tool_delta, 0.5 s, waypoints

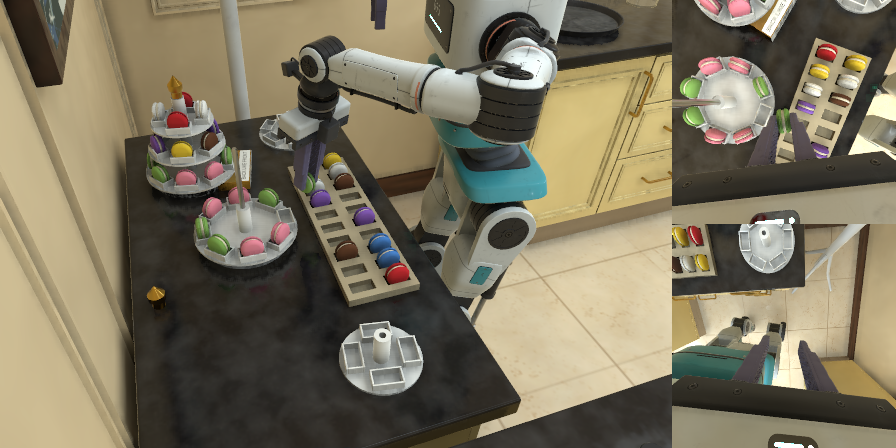R 98 458 1316, 0 100 0, -10 0 99, 50. L -61 598 852, -15 98 14, 69 0 72, 21. Base. Camera 707, 0 64 77, 100 1 0

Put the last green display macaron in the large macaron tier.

R500500500 L505467501490508539494
